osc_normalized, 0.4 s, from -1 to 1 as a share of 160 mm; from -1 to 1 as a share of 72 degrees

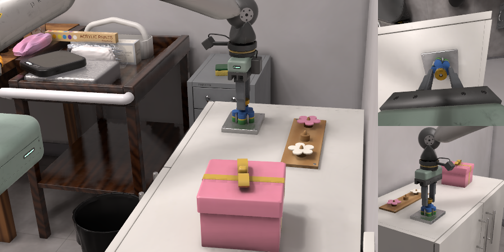R 511 501 63, 0 0 -100, 3 100 0, 38. Camera 778 -790 578, -28 87 -40, 96 28 -5

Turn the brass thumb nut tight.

[0.002, -0.001, -0.002, 0.000, 0.000, -0.300, 1.00]
